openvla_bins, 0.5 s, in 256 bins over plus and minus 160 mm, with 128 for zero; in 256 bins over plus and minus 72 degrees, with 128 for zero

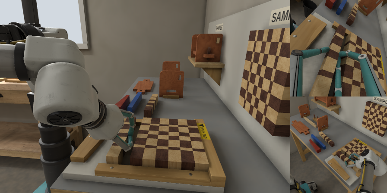R -47 117 530, 26 40 88, 96 -4 -27, 16, tips 0 -37 198, 3 1 199, -4 1 199. Camera 324, -1 -95 -31

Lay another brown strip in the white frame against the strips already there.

128 128 128 128 128 128 57 128 89 134 162 149 146 94 148 146
